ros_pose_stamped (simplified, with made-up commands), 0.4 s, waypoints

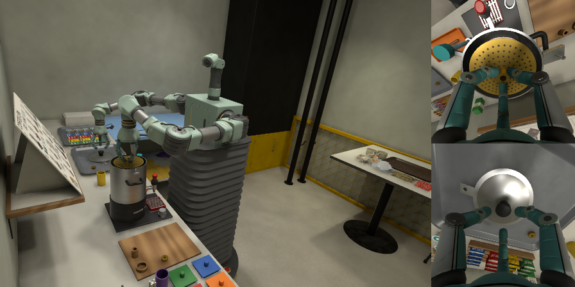R 395 -652 852, 0 0 -100, 23 97 0, 48, tips 0 -32 146, 27 16 146, -28 16 146. L 478 7 1054, 0 1 -100, -1 100 1, 17, tips 0 16 146, 14 -8 146, -15 -8 146. Base. Camera 909 1035 1573, -63 -69 -35, -77 63 12
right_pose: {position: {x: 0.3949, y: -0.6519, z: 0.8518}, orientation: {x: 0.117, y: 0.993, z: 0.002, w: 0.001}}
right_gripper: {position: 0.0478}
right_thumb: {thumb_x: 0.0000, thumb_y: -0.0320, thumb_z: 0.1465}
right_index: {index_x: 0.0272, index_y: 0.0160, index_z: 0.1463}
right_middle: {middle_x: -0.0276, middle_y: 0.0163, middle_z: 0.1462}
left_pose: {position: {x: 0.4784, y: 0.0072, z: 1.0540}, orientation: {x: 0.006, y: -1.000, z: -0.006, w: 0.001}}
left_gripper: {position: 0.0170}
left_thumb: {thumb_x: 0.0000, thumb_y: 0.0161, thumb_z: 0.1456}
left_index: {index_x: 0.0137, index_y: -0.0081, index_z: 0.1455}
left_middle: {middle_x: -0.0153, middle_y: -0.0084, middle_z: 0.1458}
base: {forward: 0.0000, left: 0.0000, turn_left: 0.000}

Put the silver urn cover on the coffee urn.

right_pose: {position: {x: 0.3946, y: -0.6509, z: 0.8121}, orientation: {x: 0.120, y: 0.993, z: 0.002, w: 0.001}}
right_gripper: {position: 0.0484}
right_thumb: {thumb_x: 0.0000, thumb_y: -0.0323, thumb_z: 0.1465}
right_index: {index_x: 0.0276, index_y: 0.0161, index_z: 0.1463}
right_middle: {middle_x: -0.0280, middle_y: 0.0167, middle_z: 0.1461}
left_pose: {position: {x: 0.4785, y: 0.0073, z: 1.0458}, orientation: {x: 0.006, y: -1.000, z: -0.006, w: 0.001}}
left_gripper: {position: 0.0025}
left_thumb: {thumb_x: 0.0000, thumb_y: 0.0050, thumb_z: 0.1405}
left_index: {index_x: -0.0016, index_y: 0.0001, index_z: 0.1368}
left_middle: {middle_x: 0.0015, middle_y: 0.0009, middle_z: 0.1358}
base: {forward: 0.0000, left: -0.0001, turn_left: 0.000}
